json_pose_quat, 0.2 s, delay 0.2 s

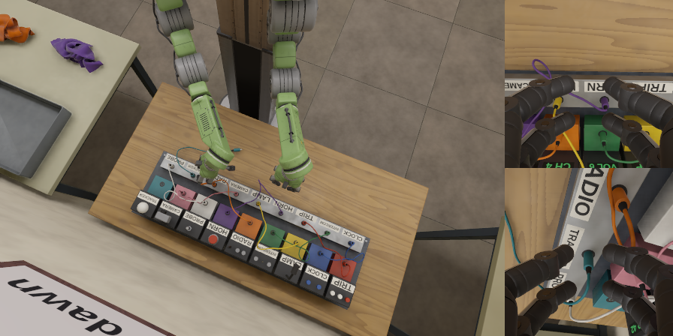R 487 54 122, 13 -33 -94, 94 35 0, 23, tips 18 -20 147, 18 20 147, -18 20 146, -18 -20 147. L 415 363 212, 0 0 -100, 1 100 0, 24, tips 18 20 147, 18 -20 147, -18 -20 147, -18 20 147. Base. Camera 656 338 1237, -23 -10 -97, -40 92 0
{"right": {"position": [0.487, 0.054, 0.122], "rotation": [0.148, 0.560, 0.809, -0.100], "gripper": 0.023, "thumb": [0.018, -0.020, 0.147], "index": [0.018, 0.020, 0.147], "middle": [-0.018, 0.020, 0.146], "ring": [-0.018, -0.020, 0.147]}, "left": {"position": [0.415, 0.363, 0.212], "rotation": [0.000, -0.005, -1.000, 0.001], "gripper": 0.024, "thumb": [0.018, 0.020, 0.147], "index": [0.018, -0.020, 0.147], "middle": [-0.018, -0.020, 0.147], "ring": [-0.018, 0.020, 0.147]}, "base": [0.000, 0.000, 0.000]}

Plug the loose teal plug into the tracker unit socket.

{"right": {"position": [0.454, 0.076, 0.152], "rotation": [0.019, 0.555, 0.831, -0.014], "gripper": 0.024}, "left": {"position": [0.415, 0.363, 0.213], "rotation": [0.000, -0.005, -1.000, 0.000], "ring": [-0.018, 0.021, 0.147]}}
